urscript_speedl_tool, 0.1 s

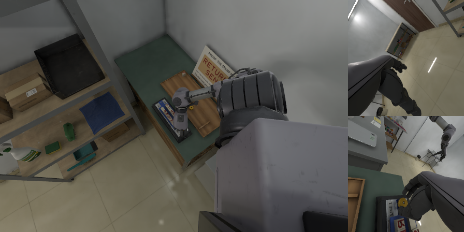R 52 883 311, -1 100 -4, -1 -4 -100, 31, tips 14 23 124, 22 70 126, 5 70 126, -11 41 60, -27 39 55. L -149 818 -324, -3 94 -34, 96 13 25, 96, tips 15 12 123, 26 -105 124, 5 -106 125, -16 -106 122, -40 -102 103. Base. Head -83 66. Camera 1751, 0 91 41, 100 0 0

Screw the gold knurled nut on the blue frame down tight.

speedl(in_tool([0.005, -0.005, 0.015, 0.00, 0.07, -2.08]), a=5) # right
rq_move(171) # right
set_thumb([0.000, 0.000, 0.000]) # right
set_index([0.000, 0.000, 0.000]) # right
set_middle([0.000, 0.000, 0.000]) # right
set_ring([0.000, 0.000, 0.000]) # right
set_little([0.001, -0.004, 0.010]) # right
speedl(in_tool([0.000, 0.000, 0.000, 0.00, 0.00, 0.00]), a=5) # left
rq_move(0) # left
set_thumb([0.000, 0.000, 0.000]) # left
set_index([0.000, 0.000, 0.000]) # left
set_middle([0.000, 0.000, 0.000]) # left
set_ring([0.000, 0.000, 0.000]) # left
set_little([0.000, 0.000, 0.000]) # left
set_base([0.000, 0.000, 0.00])
set_head([0.00, 0.00])
